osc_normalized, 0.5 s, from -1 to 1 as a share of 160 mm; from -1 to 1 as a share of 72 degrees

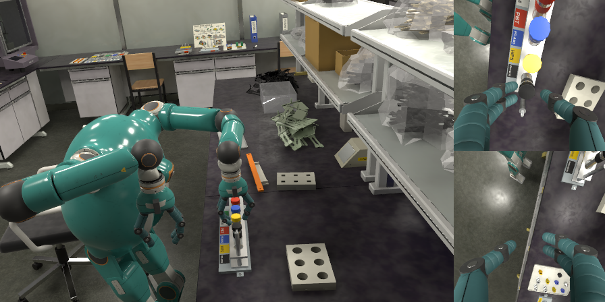R 360 -399 1101, 0 0 -100, 85 53 0, 42, tips 0 -30 146, 12 29 146, -12 29 147. L 459 -95 970, 3 1 -100, 90 43 3, 36, tips 0 26 145, 12 -27 147, -12 -27 147. Base. Camera 798 -1118 1702, -30 86 -42, 95 29 -8

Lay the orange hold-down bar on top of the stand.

[0.000, 0.000, 0.000, 0.000, 0.000, 0.000, 0.34, 0.000, 0.000, 0.000, 0.000, 0.000, 0.000, 0.000, 0.000, 0.000, -0.106, 0.684, 0.130, 0.002, 0.007, -0.007, 0.30, 0.000, 0.004, 0.007, 0.000, 0.000, 0.000, 0.000, 0.000, 0.000, 0.000, 0.000, 0.000]
